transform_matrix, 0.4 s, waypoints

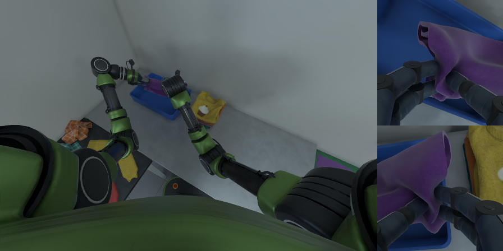R 606 115 220, 50 -20 -84, -44 -90 -4, 6, tips 0 -21 145, 12 2 147, -12 3 146. L 656 315 219, 49 -24 -84, -11 -97 21, 4, tips 0 14 145, 12 -9 145, -12 -5 145. Base. Head 5 62. Camera 98 8 784, 46 4 -88, 9 -100 0
right matrix: 0.745 -0.441 0.501 0.606 -0.393 -0.897 -0.205 0.115 0.539 -0.044 -0.841 0.220; gripper: 0.006; thumb: 0.000 -0.021 0.145; index: 0.012 0.002 0.147; middle: -0.012 0.003 0.146
left matrix: 0.866 -0.113 0.487 0.656 0.009 -0.971 -0.240 0.315 0.500 0.213 -0.839 0.219; gripper: 0.004; thumb: 0.000 0.014 0.145; index: 0.012 -0.009 0.145; middle: -0.012 -0.005 0.145
base: 0.000 0.000 0.000
head: 0.089 1.083

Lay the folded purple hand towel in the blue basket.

right matrix: 0.725 -0.467 0.506 0.649 -0.410 -0.883 -0.227 0.149 0.553 -0.043 -0.832 0.199; gripper: 0.001; thumb: 0.000 -0.002 0.137; index: 0.012 -0.012 0.139; middle: -0.012 -0.010 0.139
left matrix: 0.860 -0.141 0.491 0.720 -0.012 -0.967 -0.256 0.344 0.510 0.214 -0.833 0.199; gripper: 0.000; thumb: 0.000 -0.005 0.136; index: 0.012 0.003 0.140; middle: -0.012 0.007 0.140
